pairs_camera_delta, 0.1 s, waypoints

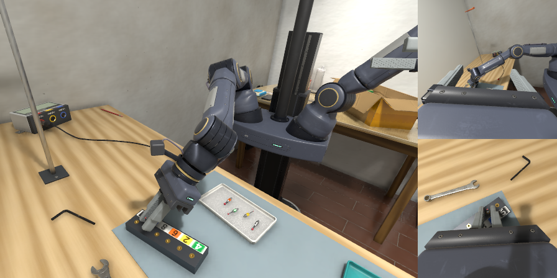R -127 170 448, -62 78 6, -46 -42 78, 14. L 337 -153 394, -95 -13 27, 28 -10 95, 110. Camera 405, 7 -89 -45

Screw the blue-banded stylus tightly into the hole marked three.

R: position x=-1 y=-1 z=+2 rotation rx=+1.0 ry=-12.0 rz=-6.0 | L: position x=+0 y=+0 z=+0 rotation rx=-0.1 ry=+0.0 rz=+0.0
